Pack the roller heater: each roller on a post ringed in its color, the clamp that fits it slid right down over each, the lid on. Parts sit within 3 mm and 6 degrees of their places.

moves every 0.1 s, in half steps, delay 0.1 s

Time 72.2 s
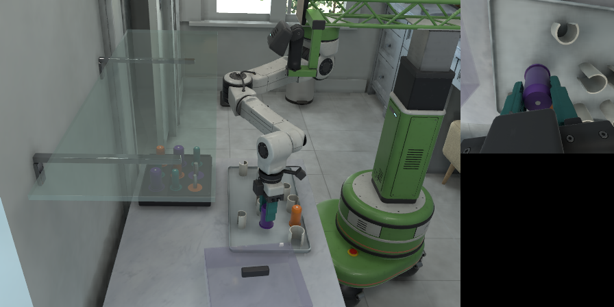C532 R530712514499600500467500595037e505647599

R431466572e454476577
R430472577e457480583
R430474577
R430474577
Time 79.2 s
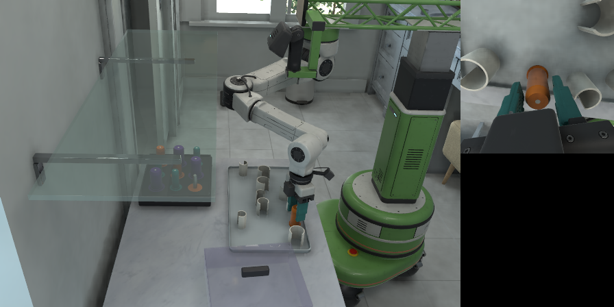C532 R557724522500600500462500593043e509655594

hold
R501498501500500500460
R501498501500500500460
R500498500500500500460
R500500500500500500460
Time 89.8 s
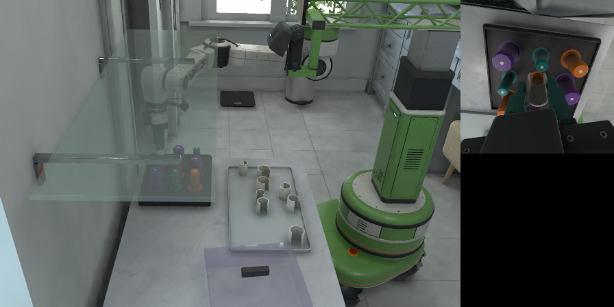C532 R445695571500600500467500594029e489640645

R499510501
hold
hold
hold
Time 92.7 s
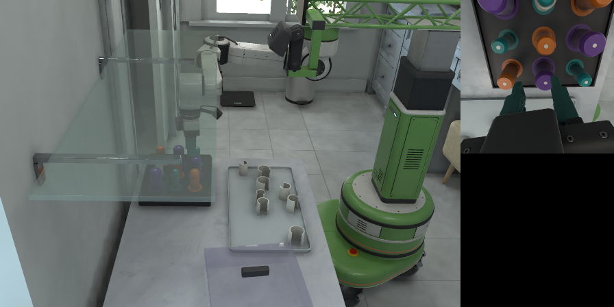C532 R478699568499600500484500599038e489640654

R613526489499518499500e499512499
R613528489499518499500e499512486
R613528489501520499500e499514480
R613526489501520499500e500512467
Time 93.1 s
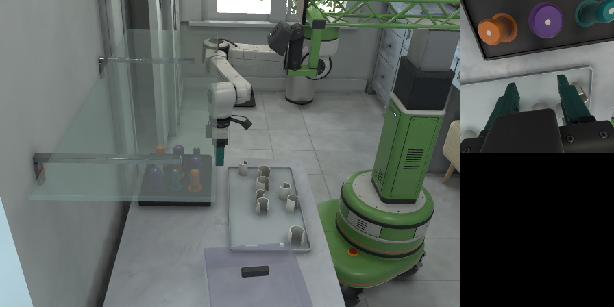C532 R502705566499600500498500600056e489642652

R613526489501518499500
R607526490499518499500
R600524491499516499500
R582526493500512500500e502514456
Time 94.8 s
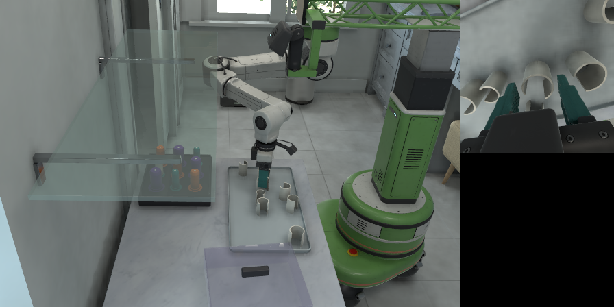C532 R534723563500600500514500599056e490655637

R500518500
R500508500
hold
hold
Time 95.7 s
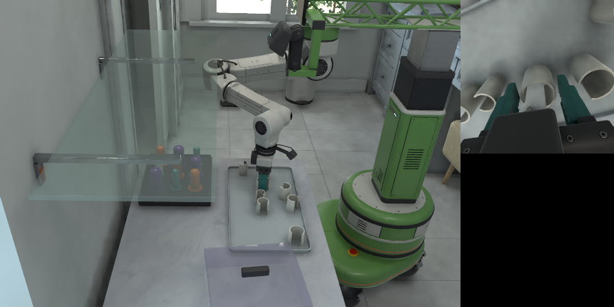C532 R533726563500600500514500599048e490656637

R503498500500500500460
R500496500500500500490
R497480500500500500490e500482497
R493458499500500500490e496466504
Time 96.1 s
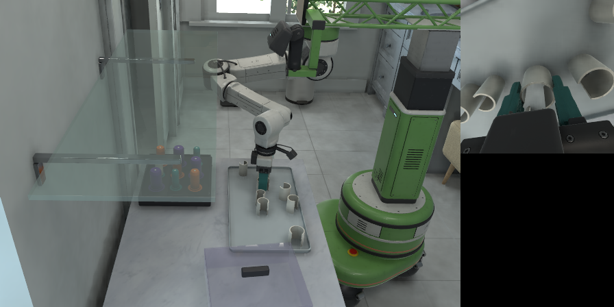C532 R533725563500600500514500599043e490655637

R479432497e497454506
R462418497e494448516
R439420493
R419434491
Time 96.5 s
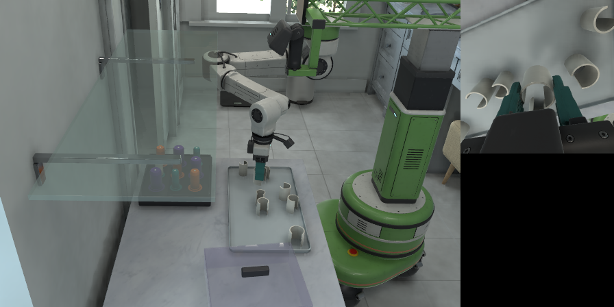C532 R528711562500600499513501599044e489645641

R403450490
R396466489e499480518
R393476489e501480511
R392478488
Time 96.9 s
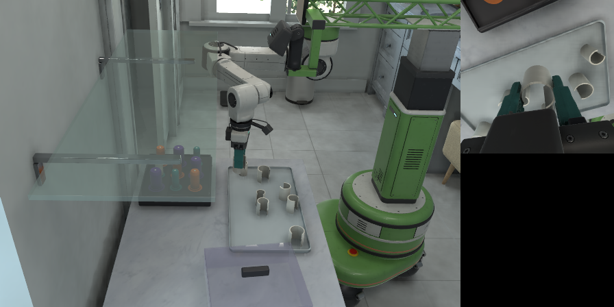C532 R507701560501600500514500599043e489640645

R391480489
R391480489
R391482489e502490483
R392482488500500503500
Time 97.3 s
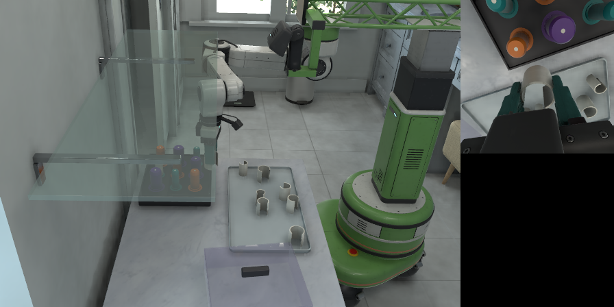C532 R484697558501600500514500599042e489639644

R392480488
R392482488
R396484489e508494447
R403490487e512496443
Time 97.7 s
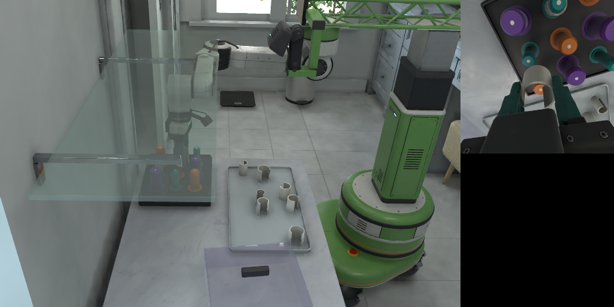C532 R461693555501600500514500599042e491638635

R420502489e512502446
R442516493
R467522497
R486520498
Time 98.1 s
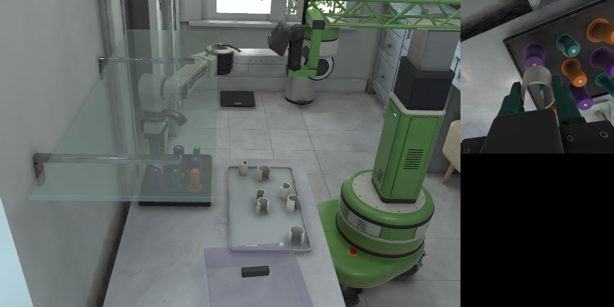C532 R445694554501600500514500599042e493640625

hold
hold
hold
R500500500
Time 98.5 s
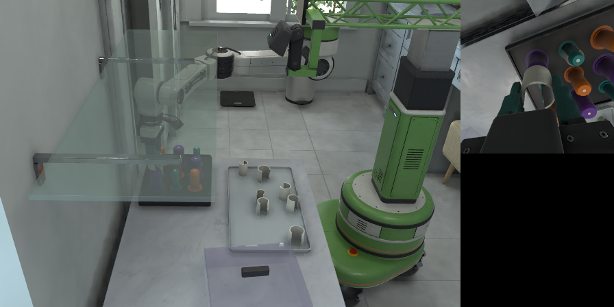C532 R444696554500600500514500599042e493641625

R500502500
R500514500
R500528500
R500542500
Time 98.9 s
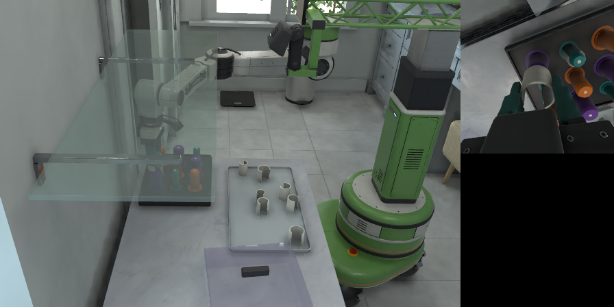C532 R444699553500600500514500599042e493643625

R500548500
R500558500
R500560500e500528497
R501552501e500522500
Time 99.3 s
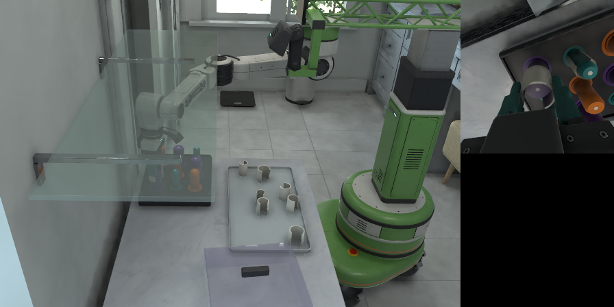C532 R444711554500600500514500599042e493649625

R500534500500500500514
R500518500500500500510
hold
hold
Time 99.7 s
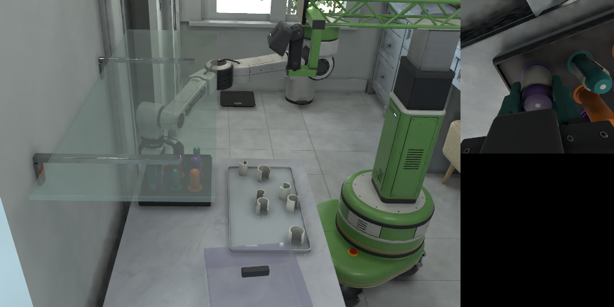C532 R444716554500600500514500599048e493651624

hold
hold
R500496500
R506478500
R514458499
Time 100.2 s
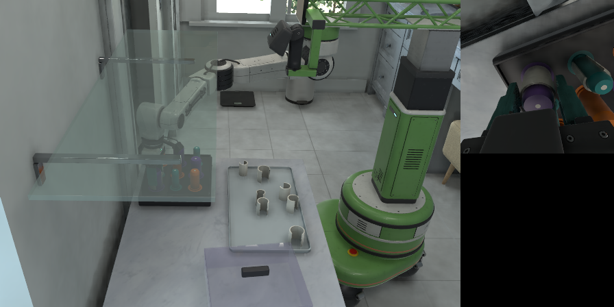C532 R445715553500600500514500599052e493651625

R537442498500492500500
R562442494500484500500
R579454491500472500500
R585474493500464500490e493480531
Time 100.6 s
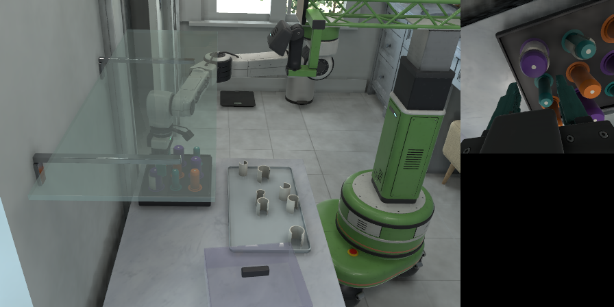C532 R456703552499600500502500600052e491646631

R587490493499460499500e494480524
R589498492500460497500
R590504493501460499500
R589502492500460500500
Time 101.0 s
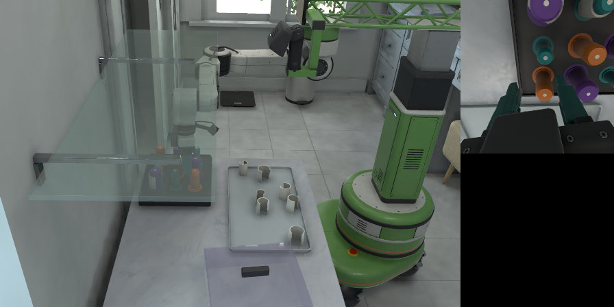C532 R474702551500600500473500596045e490643636

R589504492500462500500
R587504493501462499500e501498496
R587504493501460499500e501498493
R586504492501460499500e502498489
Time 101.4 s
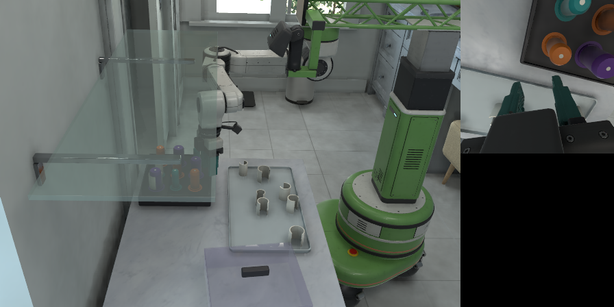C532 R493703549499600500447500585042e490644636

R587504490499460499500
R589506492500462500500
R587502493500462500500
R586510492501460499500e506502473
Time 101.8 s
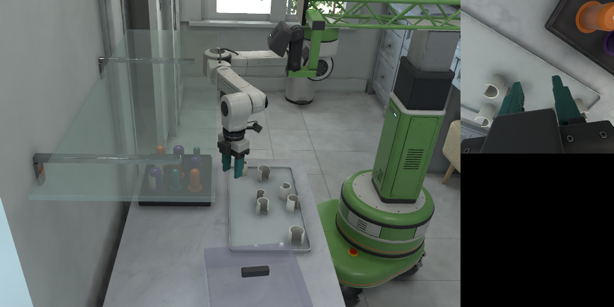C532 R511704548499600500425500566042e491645632

R585520491501462499500
R580528492500466500500
R565538494499476499500
R544544497499486499500
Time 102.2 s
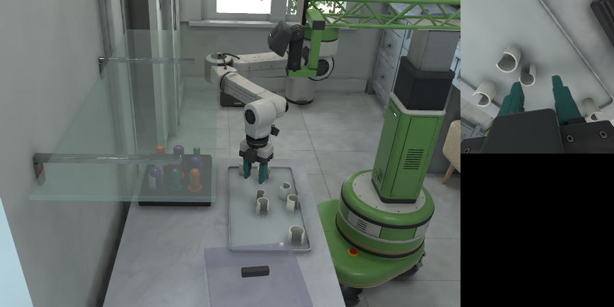C532 R528710546500600500411500546042e493648625

R523538499
R508526500500498500500
R503512500
hold
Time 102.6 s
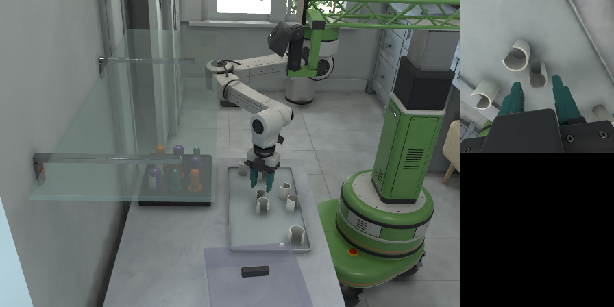C532 R531716546500600500410500544042e493652624

hold
hold
R499514501e500500500
R499530501
R499538501
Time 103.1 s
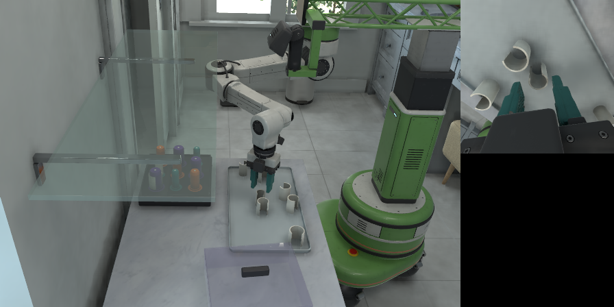C532 R531718546500600500410500544042e493653624

R500536500
R500528500
R500518500
hold
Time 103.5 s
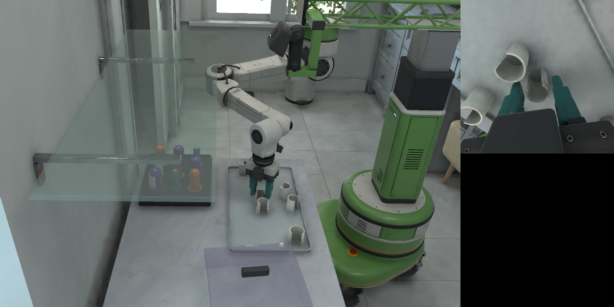C532 R530725546500600500410500544042e494657624

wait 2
R500500500500500500460
R500500500500500500460
R500500500500500500460
hold
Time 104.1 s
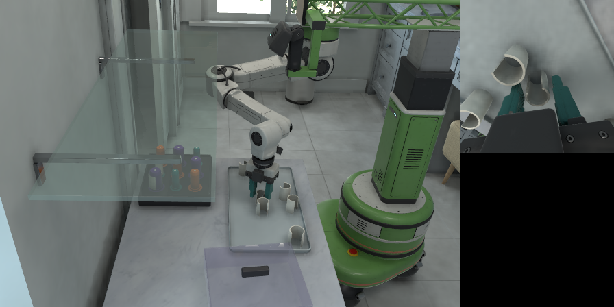C532 R530726546500600500410500544037e494657624

R500498500500500500468
hold
R499488501
R496470504
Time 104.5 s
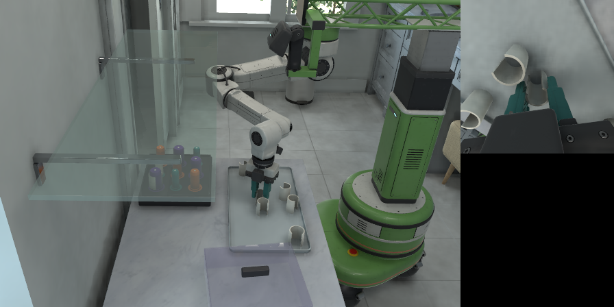C532 R530726546500600500410500544029e494657624

R482450516
R462436530e485454543
R444436546
R429446557
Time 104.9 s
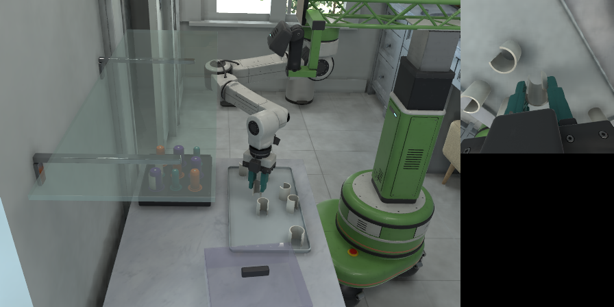C532 R525714550500600499410500544029e491649632

R422458564
R418464566
R418466566e497472581
R418466566
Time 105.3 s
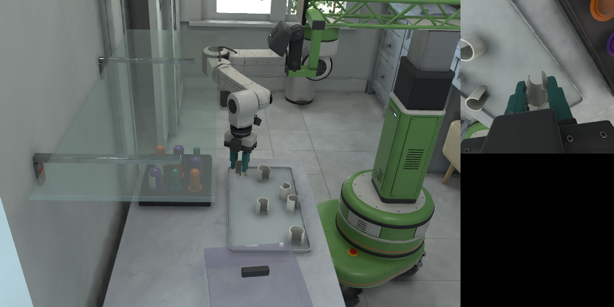C532 R508706564500600499410501544029e489644651

R418466566
R417468567
R419468564
R424470563
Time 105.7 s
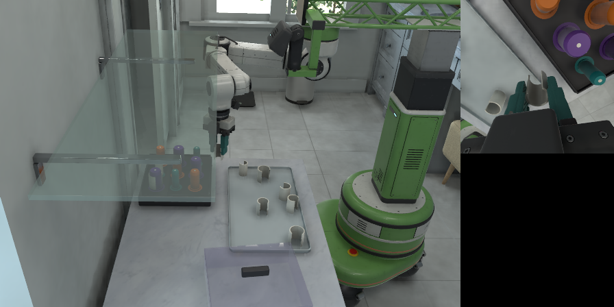C532 R491699578500600500410501544029e490641666

R433476555e511482548
R444486546
R460498532
R478508518
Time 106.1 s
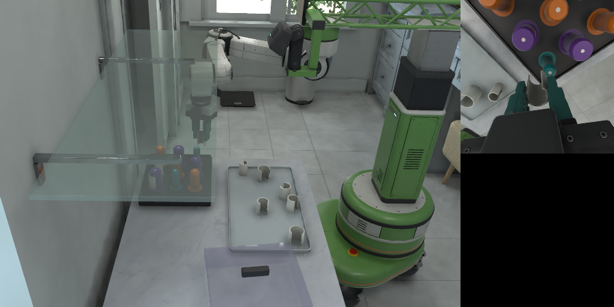C532 R477695589501600500410501544029e492639675

R490510508
R499506501
hold
hold
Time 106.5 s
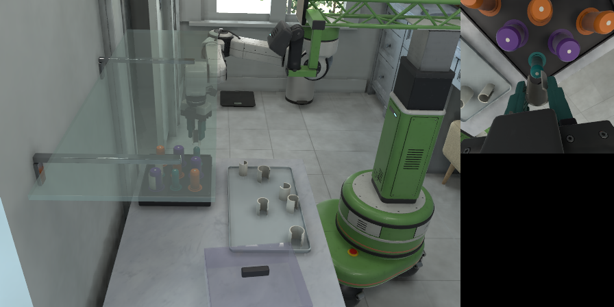C532 R475696591500600500410500544029e492640675

R500500500
R500508500
R500520500
R500534500
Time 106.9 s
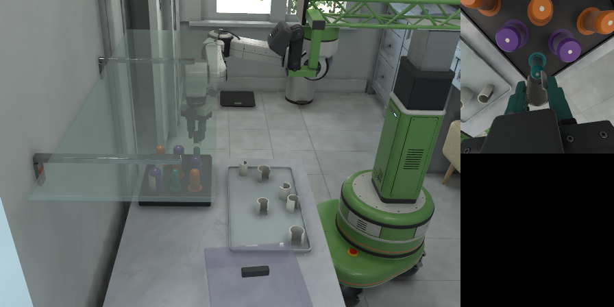C532 R475698591500600500410500544029e492641675

R500544500
R500554500
R500560500
R500556500e500526497
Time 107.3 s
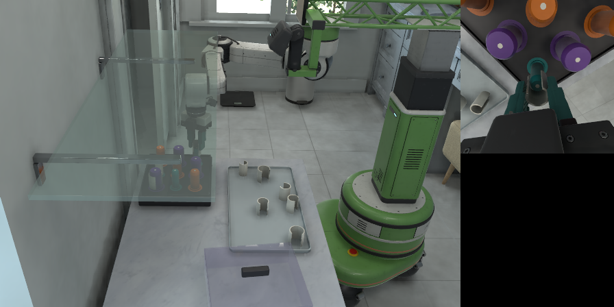C532 R475710591501600500410500544029e492648675

R500542500
R500526500499500501514
R500512500500500500509
R500500500
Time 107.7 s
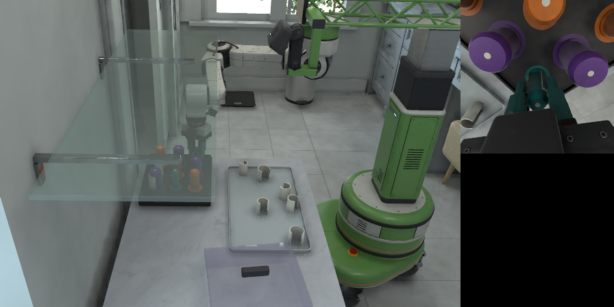C532 R475716590500600500410500544029e492651675

hold
hold
hold
R500488500
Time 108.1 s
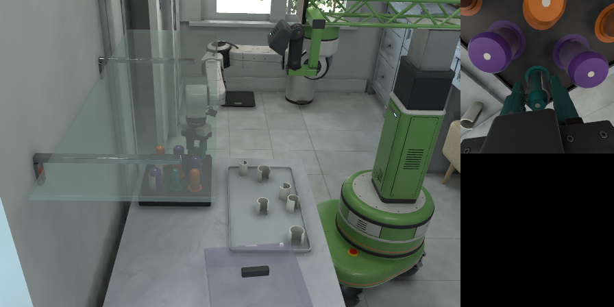C532 R475716590500600500410500544038e492651675

R500470500
R500446500
R503422500
R518422484e498450490
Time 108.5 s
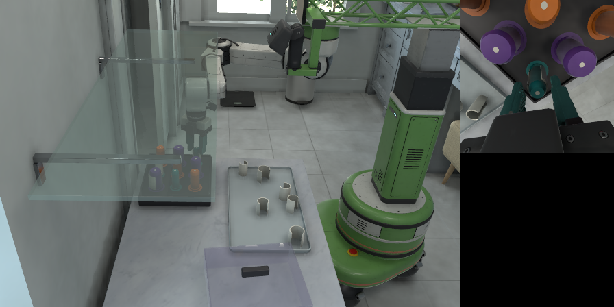C532 R475705590500600500410500544038e492646675

R543444456500498500500
R565474435500492500500
R573498429500484500500
R573514426500480500511
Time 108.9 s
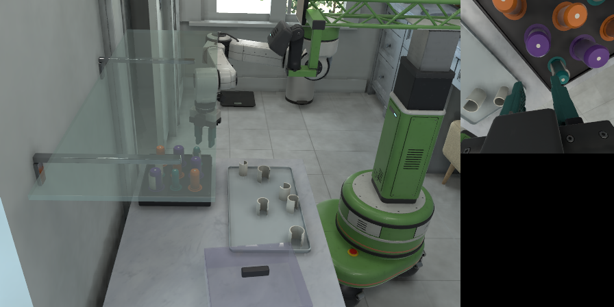C532 R487698579500600500408500538038e490641665

R574518424500480500500e492506422
R574516424500480500500e496502418
R575516427500480500500e499506421
R575516427500478500500e503512416
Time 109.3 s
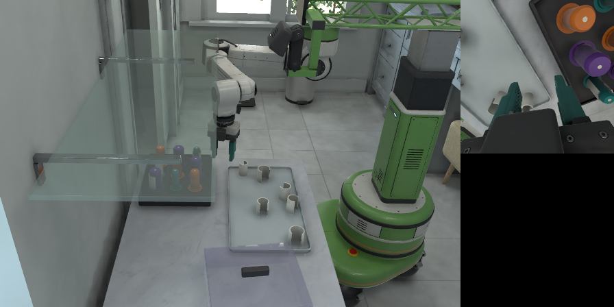C532 R503702563500600500403500524049e489642648

R574516424499478499500e509512410
R574518424499480499500e513512412
R575516427500480500500
R572518430500480500500
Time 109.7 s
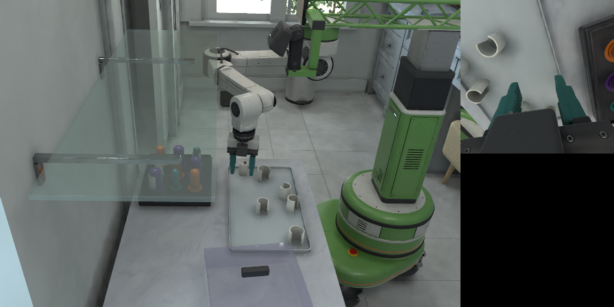C532 R519706547500600500400500509049e492645629

R566524433500482500500
R553532445499486499500
R538536461
R522534479499496501500e510514477
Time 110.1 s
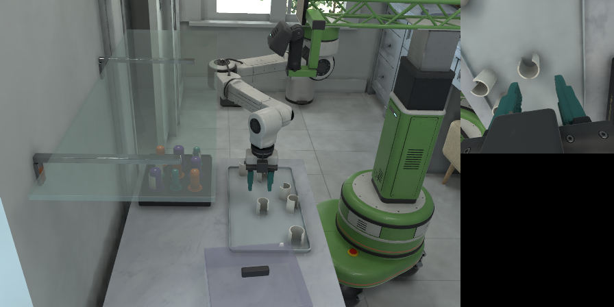C532 R530712535500600500400500499049e496650615

R512526490
R503516497
hold
R500500500
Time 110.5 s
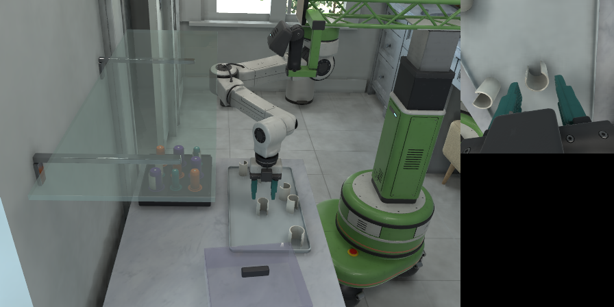C532 R531716534500600500400500498049e497651613

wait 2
R501514501
R503528503
R501538501
R500536500
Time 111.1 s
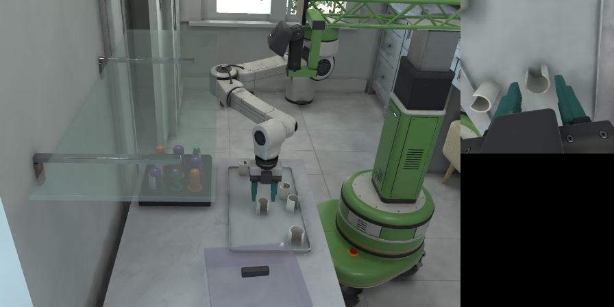C532 R532720534499600500400499498049e497654613

R501528499
R500516500500502500500
R500508500
hold
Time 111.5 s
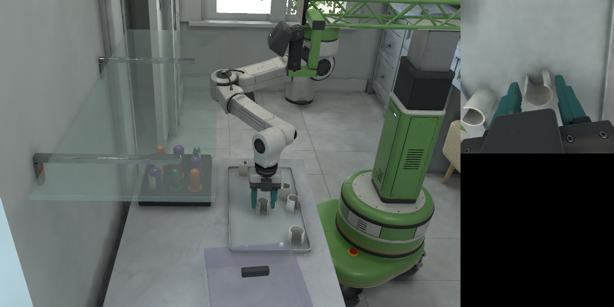C532 R532726534500600500400500498049e498657613

hold
R500498500500500500460
R500498500500500500460
R500498500500500500460
hold
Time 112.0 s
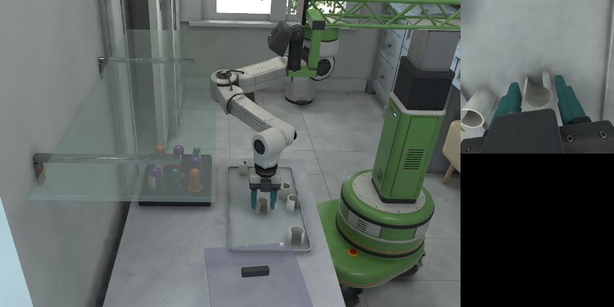C532 R532726534500600500400500499043e498657613

R501500501500500500460
R501500501500500500490
R500496500500500500490
R496480502500500500490
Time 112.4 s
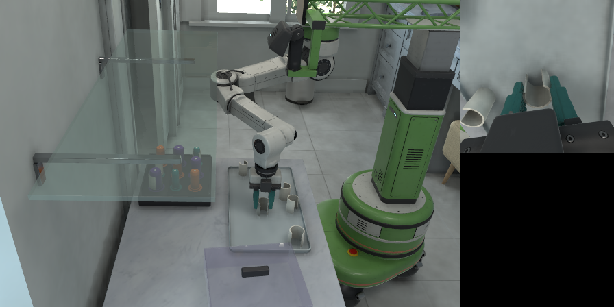C532 R532725534500600500400500499037e498657613

R488460508e492470512
R467442521e484462529
R446434535e478456548
R428440546e475464566
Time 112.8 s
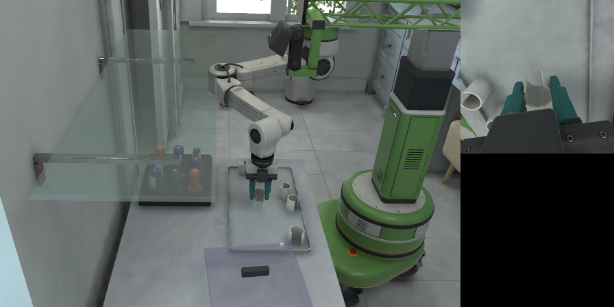C532 R525715538499600500400499499037e495650619

R417452552e475472575
R411462556e479478579
R409466558e484480574
R409466558e488476573
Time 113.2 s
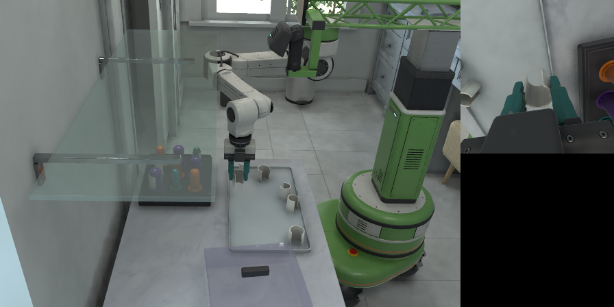C532 R507706550500600500400500498037e490645635

R409468558500500500500
R409470558
R408468557
R408468557e500482554
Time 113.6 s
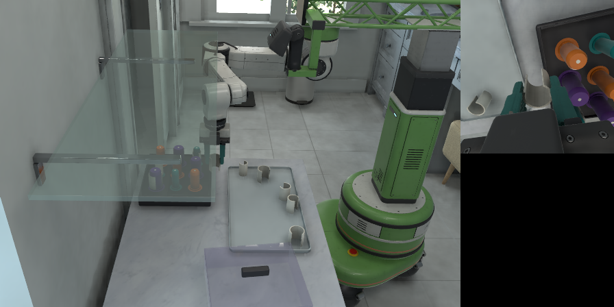C532 R487699562500600500400500498037e489642649

R408468559e501480547
R409466558e504482547
R409468558e503486535
R409470558e503486527
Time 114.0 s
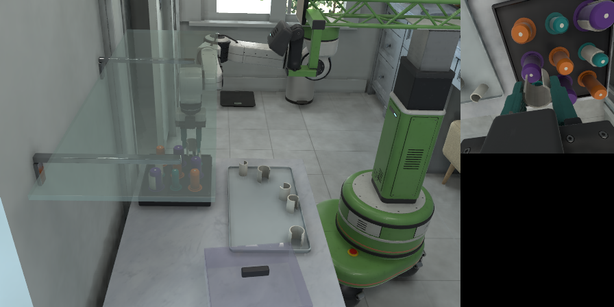C532 R468692574500600500400500498037e489638658

R409474558e502490524
R411486556e502496518
R416500553e501504511
R437520540e500514508
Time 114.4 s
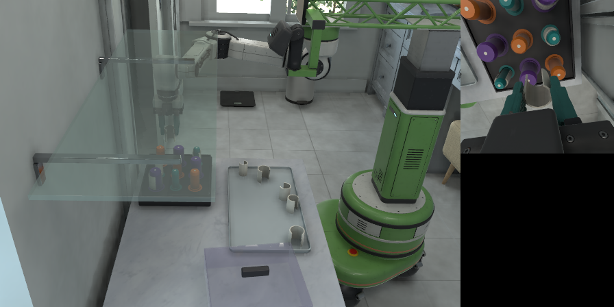C532 R449689586501600500400501498037e490637662

R460536526e497522503
R482536511e500522506
R493524505e500510503
R500512500e500504500
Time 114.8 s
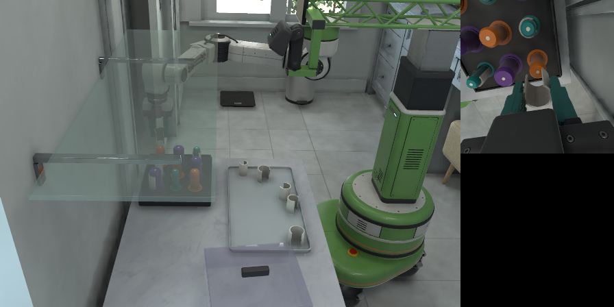C532 R443696590500600500400500498037e490641663

Re500502500
hold
hold
hold
